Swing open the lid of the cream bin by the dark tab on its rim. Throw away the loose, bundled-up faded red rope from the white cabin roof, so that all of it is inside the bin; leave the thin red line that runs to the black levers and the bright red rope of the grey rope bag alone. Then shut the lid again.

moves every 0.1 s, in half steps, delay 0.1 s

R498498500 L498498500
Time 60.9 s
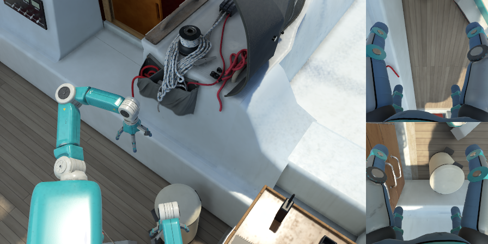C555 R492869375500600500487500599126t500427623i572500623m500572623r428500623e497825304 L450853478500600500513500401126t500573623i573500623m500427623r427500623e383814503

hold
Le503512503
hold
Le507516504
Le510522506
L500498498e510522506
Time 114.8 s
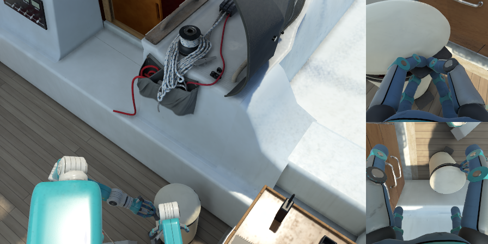C555 R492869375500600500487500599126t500427623i572500623m500572623r428500623e497825304 L469965433590540481516430430005t500507623i509500623m500488623r488500624e362902455

L496532499506504492500t500499499i498500499m500502499r502500499e527508508
L496520499505504497500t500501500i501500500m500499500r499500500
Lt500502500i502500500m500498500r498500500
Lt500503500i504500500m500497499r496500499
Lt500507499i506500500m500494499r494500499
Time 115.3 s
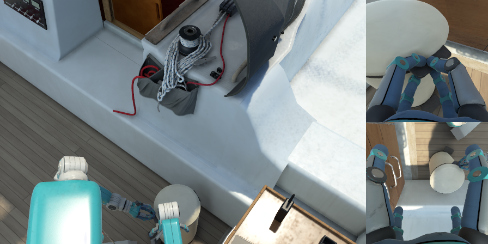C555 R492869375500600500487500599126t500427623i572500623m500572623r428500623e497825304 L468972433592533481508433426009t500509623i511500623m500487624r487500625e368905455

Lt500511499i511500500m500492499r493500499
Lt500511499i511500500m500495500
Lt500507500i511500501r498500500
Lt500498501i507500502m500502501r502500500
Lt500497500i501500501m500503499r505500498
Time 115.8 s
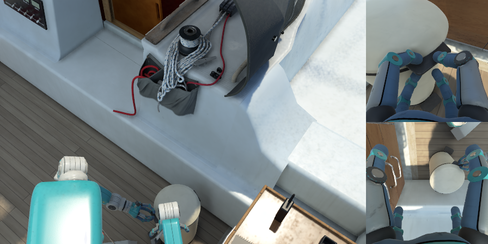C555 R492869375500600500487500599126t500427623i572500623m500572623r428500623e497825304 L467973433592534480509434426028t500522622i518500621m500480623r480500623e368905455

Lt500493498i494500499m500509496r510500496
Lt500490495i487500495m500515492r516500492
Lt500490495i487500495m500514493r514500493
Lt500495497i490500496m500507496r508500496
Lt500497499i492500497m500505498r506500497
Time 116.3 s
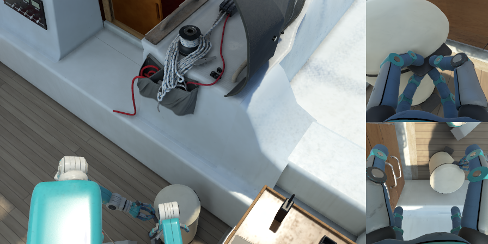C555 R492869375500600500487500599126t500427623i572500623m500572623r428500623e497825304 L468973433592534480509434426010t500513620i515500620m500490619r490500619e368904455

L494500499500502502500t500499500i497500499m500502499r502500499
L488500501501504506500t500501500i501500500m500499500r499500500
L478492503502510510500t500502500i502500500m500498500r498500500e492480535
L467482508504514516500t500503500i503500500m500497500r497500500e482468554
L462460515507516519500t500505500i505500500m500496500r495500500e472454562
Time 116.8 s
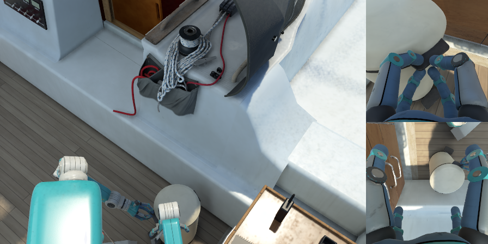C555 R492869375500600500487500599126t500427623i572500623m500572623r428500623e497825304 L464973434589539476508435424014t500515620i516500621m500487620r489500620e367903459

L460440520507518521500t500514502i514500502m500484502r484500503
L461422526508518523500t500522502i522500502m500475503r475500503
L464412529508518525500t500528502i529500502m500469503r468500503
L469414526509516522500t500530501i531500501m500468502r467500501
L475426523509512519500t500528500i531500500m500469500r468500500
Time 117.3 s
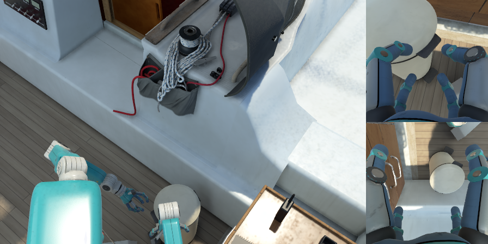C555 R492869375500600500487500599126t500427623i572500623m500572623r428500623e497825304 L454955440573559467509443418066t500541623i541500623m500461623r462500623e357886475

L482446519505508513500t500527500i527500500m500471500r470500500
L489466513504506507500m500480499r480500499
L493484506
L498492500
L500498500500500500500
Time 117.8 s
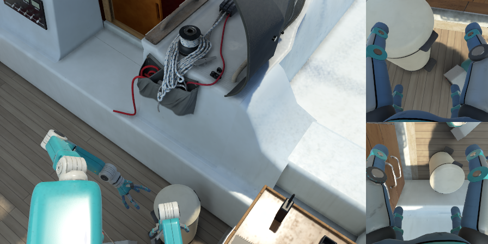C555 R492869375500600500487500599126t500427623i572500623m500572623r428500623e497825304 L450945443566567465509448415126t500573623i573500623m500428623r428500623e355875483

L500498500
hold
hold
hold
hold
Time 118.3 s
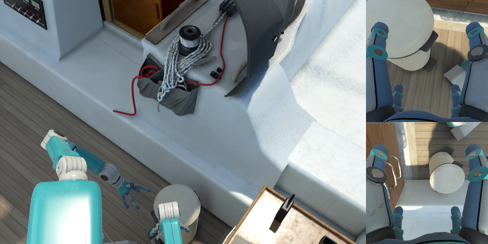C555 R492869375500600500487500599126t500427623i572500623m500572623r428500623e497825304 L450945443566567465509448415126t500573623i573500624m500427623r428500623e355875483

hold
hold
hold
hold
hold
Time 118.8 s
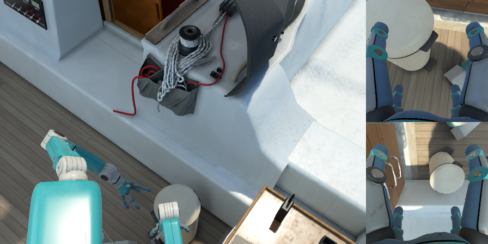C555 R492869375500600500487500599126t500427623i572500623m500572623r428500623e497825304 L450945443566567465509448415126t500573623i573500624m500427623r428500623e355875483

done
